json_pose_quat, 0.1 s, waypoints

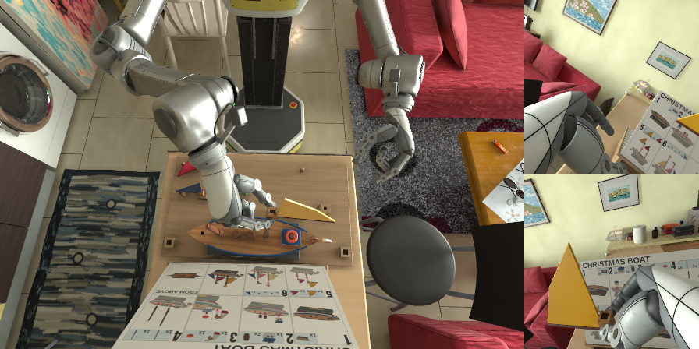R 831 21 1261, 10 70 -71, 99 -15 -1, 5, tips 16 35 134, 17 63 135, 7 49 68, -11 47 60. L 706 250 1184, 58 -68 -44, -76 -65 0, 28, tips 14 -20 134, 17 -81 136, 7 -47 80, -11 -43 71. Base. Camera 931 9 1767, -33 0 -94, -2 100 0
{"right": {"position": [0.831, 0.021, 1.261], "rotation": [0.254, -0.701, -0.602, -0.287], "gripper": 0.005, "thumb": [0.016, 0.035, 0.134], "index": [0.017, 0.063, 0.135], "middle": [0.007, 0.049, 0.068], "ring": [-0.011, 0.047, 0.060]}, "left": {"position": [0.706, 0.250, 1.184], "rotation": [0.223, 0.771, -0.356, 0.479], "gripper": 0.028, "thumb": [0.014, -0.020, 0.134], "index": [0.017, -0.081, 0.136], "middle": [0.007, -0.047, 0.080], "ring": [-0.011, -0.043, 0.071]}, "base": [0.000, 0.000, 0.000]}

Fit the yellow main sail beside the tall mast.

{"right": {"position": [0.850, 0.015, 1.253], "rotation": [0.263, -0.679, -0.624, -0.283], "gripper": 0.000, "thumb": [0.021, 0.074, 0.114], "index": [0.025, 0.025, 0.113], "middle": [0.007, 0.047, 0.069], "ring": [-0.011, 0.046, 0.060]}, "left": {"position": [0.705, 0.251, 1.183], "rotation": [0.221, 0.773, -0.351, 0.480], "gripper": 0.027}}
